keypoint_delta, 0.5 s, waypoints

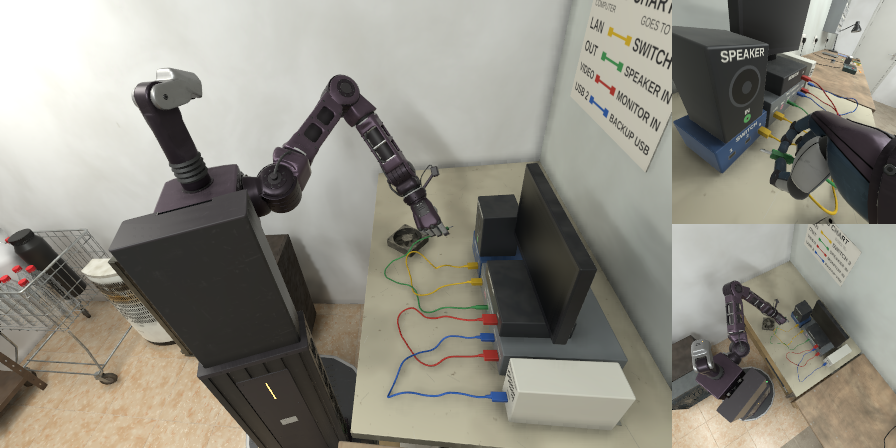R 182 660 726, 47 88 0, 1 0 -100, 2, tips 14 27 90, 18 44 92, 5 38 53, -9 37 47, -18 35 43. Base. Camera 1632, -11 62 78, 98 18 0

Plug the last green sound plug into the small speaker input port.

R545505469489506476482506486t503505498i498496498m500500501r500499501l500500500 B500500500
